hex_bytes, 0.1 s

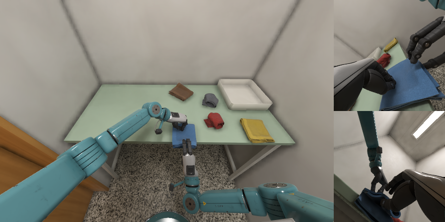R 87 529 285, -1 20 98, -1 -98 20, 24, tips 15 27 124, 21 66 125, 4 67 125. L 78 534 382, 21 98 5, -95 22 -24, 0, tips 15 -44 123, 21 -48 125, 7 -48 124. Base. Head -5 46. Camera 1365, 0 72 69, 100 0 0

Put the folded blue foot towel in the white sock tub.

7FF7F57C57F28017FFBE7800800800800800800800800800800800800800800800FFF800800800800800800800800800800800800800800
